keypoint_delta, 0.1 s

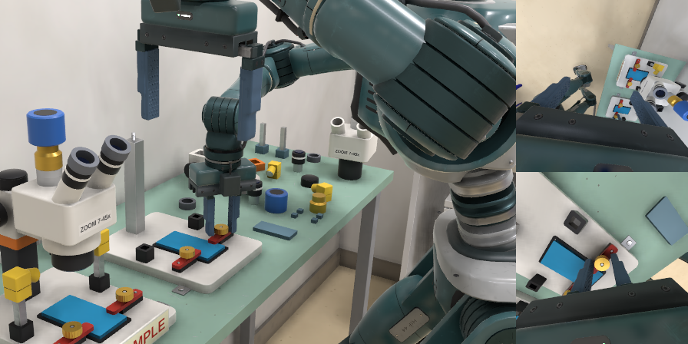R -44 512 1089, 0 100 0, 91 0 42, 33. L -56 189 668, -1 100 1, -87 -1 48, 110. Base. Camera 541, 2 35 94, 100 -4 0

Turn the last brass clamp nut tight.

R500499500515500481485500519
